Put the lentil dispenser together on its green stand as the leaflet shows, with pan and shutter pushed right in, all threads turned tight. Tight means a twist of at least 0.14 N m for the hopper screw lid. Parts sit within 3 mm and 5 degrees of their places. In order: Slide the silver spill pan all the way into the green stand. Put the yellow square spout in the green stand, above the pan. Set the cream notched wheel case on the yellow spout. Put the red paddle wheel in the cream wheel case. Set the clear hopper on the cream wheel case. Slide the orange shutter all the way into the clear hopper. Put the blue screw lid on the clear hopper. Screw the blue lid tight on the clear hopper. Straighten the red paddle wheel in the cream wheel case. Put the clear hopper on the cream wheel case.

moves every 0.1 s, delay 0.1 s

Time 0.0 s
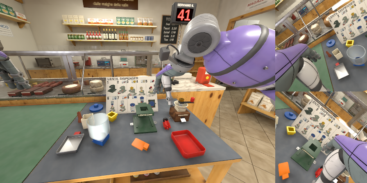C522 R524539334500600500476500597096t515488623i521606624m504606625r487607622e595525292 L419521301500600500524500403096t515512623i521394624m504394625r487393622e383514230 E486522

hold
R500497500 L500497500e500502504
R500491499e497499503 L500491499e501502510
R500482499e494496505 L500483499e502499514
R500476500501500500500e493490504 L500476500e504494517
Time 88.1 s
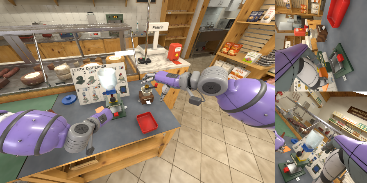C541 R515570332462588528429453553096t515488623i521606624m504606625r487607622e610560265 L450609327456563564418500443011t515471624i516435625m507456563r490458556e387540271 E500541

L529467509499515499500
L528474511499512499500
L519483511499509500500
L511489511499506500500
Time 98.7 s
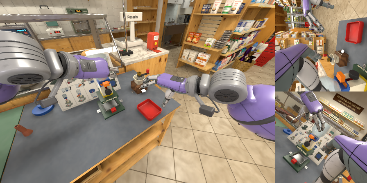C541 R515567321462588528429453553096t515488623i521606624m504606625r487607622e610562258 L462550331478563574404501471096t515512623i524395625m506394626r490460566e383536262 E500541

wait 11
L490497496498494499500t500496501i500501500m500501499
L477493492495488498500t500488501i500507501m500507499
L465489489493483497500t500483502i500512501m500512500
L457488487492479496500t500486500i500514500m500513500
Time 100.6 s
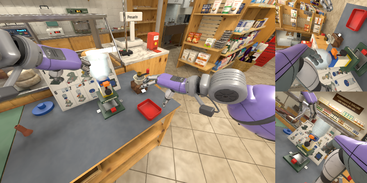C541 R515567321462588528429453553096t515488623i521606624m504606625r487607622e610562258 L437544324458576549425501434064t515491624i523413625m506412625r490460566e377531250 E500541

L447496495493475492500i500505500m500505500
L447499498494476491500i500501500m500501500
L445503501495476491500t501489499i500507500m500506499r500500498
L446506504496476491500t500499500i500501500m500501500r499500500
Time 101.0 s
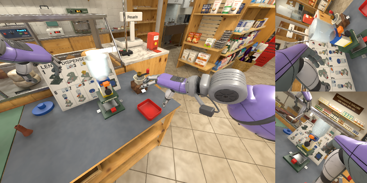C541 R515567321462588528429453553096t515488623i521606624m504606625r487607622e610562258 L414543321455586525453502412050t515485624i523420625m506419625r490460566e374529240 E500541

L444511507497476490500t500489498i500506499m500506499r500500499
L445515510498476490500t499505501i500498500m500499501r500500501
L446520512499476490500t500505500
L449525514500477490500t500507501
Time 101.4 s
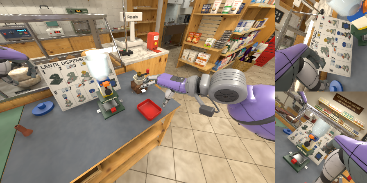C541 R515567321462588528429453553096t515488623i521606624m504606625r487607622e610562258 L390547323464593505488501401038t515478624i523425625m506424625r490460565e373530234 E500541

L452531516501478491500
L456534517502479492500
L459539519502480492500
L463542520503481493500e502507515
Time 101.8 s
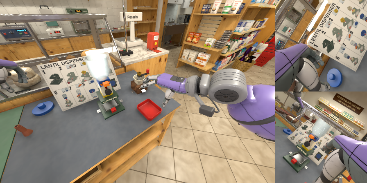C541 R515567321462588528429453553096t515488623i521606624m504606625r487607622e610562258 L370560329478597496521501402048t515485624i523422625m506421626r490460566e373531235 E500541

L466545522503482493500e503506518
L469545522504483494500e505509522
L471546522504483495500e507513525
L473547521504484495500e509516528
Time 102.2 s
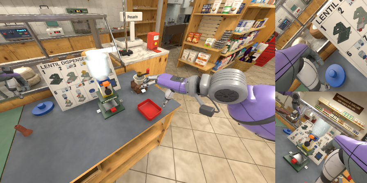C541 R515566321462588528429453553096t515488623i521606624m504606625r487607622e610562258 L355578337491599495547500412048t515485624i523422625m506421626r490460566e375534243 E500541

L477544519504486496500e511518525
L481538516504489497500e511517524
L487528512503493498500
L493520508502496499500
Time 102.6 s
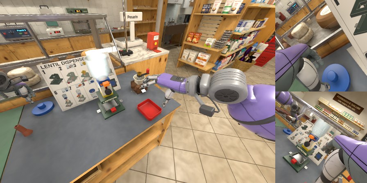C541 R515566321462588528429453553096t515488623i521606624m504606625r487607622e610562258 L344597345499600498565500424048t515485624i523422625m506421626r490460566e379541254 E500541

L498511504501498500500
hold
hold
hold
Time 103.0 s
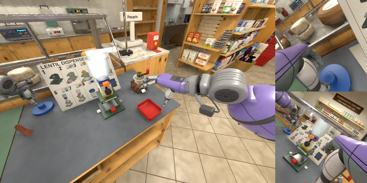C541 R515567321462588528429453553096t515488623i521606624m504606625r487607622e610562258 L342602347500600500568500427048t515485624i523422625m506421626r490460566e381544257 E500541

L500509501
L500518502
L500522502
L500521501
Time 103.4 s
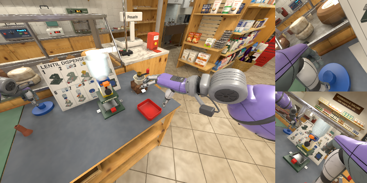C541 R515567321462588528429453553096t515488623i521606624m504606625r487607622e610562258 L342606347500600500568500427048t515485624i523422625m506421626r490460566e382546258 E500541

L500518500
L500514500
L500508500
hold
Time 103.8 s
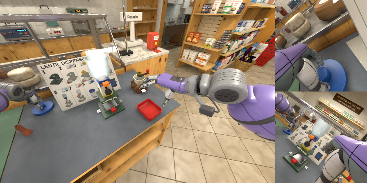C541 R515567321462588528429453553096t515488623i521606624m504606625r487607622e610562258 L342614347500600500568500427048t515485624i523422625m506421626r490460566e384549260 E500541

hold
hold
Lt500494500i500505500m500506500
hold
Lt500494500i500505500
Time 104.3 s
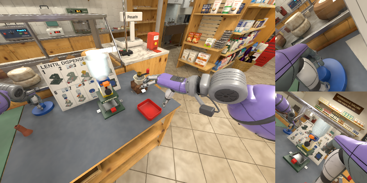C541 R515567321462588528429453553096t515488623i521606624m504606625r487607622e610562258 L342614347500600500568500427043t515482625i523424625m506424626r490460566e384549260 E500541

Lt500495500i500505500m500506500
Lt500496500i500505500m500506500
Lt500496500i500505500m500506500
Lt500501500i500505500m500503500
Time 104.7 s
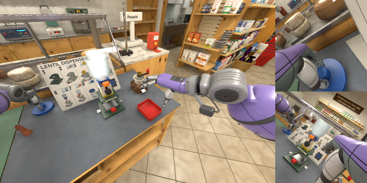C541 R515567321462588528429453553096t515488623i521606624m504606625r487607622e610562258 L342614347500600500568500427032t515477625i523430625m506431626r490460566e384549260 E500541

Lt500495499i500502500m500503499
Lt501483496i499507498m500508497r500500498
Lt502472491i499511497m500512495r500500497
R504495500500501500500 L501492500t503471490i498513496m500513494
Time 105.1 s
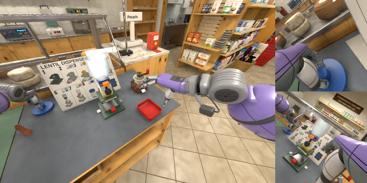C541 R515567321462588528429453553096t515488623i521606624m504606625r487607622e610562258 L342614347500600500568500427029t515476624i524432625m506432626r490460565e384549260 E500541

R512487500500504500500 L501479500t503471490i498514496m499515494r500500497
R522477500500507500500 L505464496500501500500r500500497
R530469500500509500500 L513453490500502500500
R532466500500510500500 L518446485500502500500r500500497
